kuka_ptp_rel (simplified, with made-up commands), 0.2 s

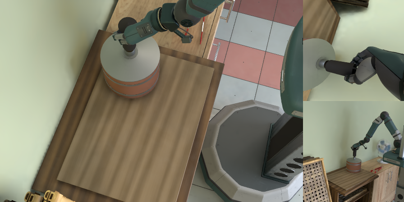R joints -8 30 124 -28 -57, 616 63 307, 52 -43 -74, 64 77 0, 36, tips 15 18 124, 21 69 125, 4 68 125. Torso joints 854. Camera 370 659 1331, 10 -36 -93, -96 -28 0

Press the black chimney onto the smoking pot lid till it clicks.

PTP_REL {A1 0.10, A2 1.33, A3 -0.96, A4 0.76, A5 0.94}
GRIP(21.2)
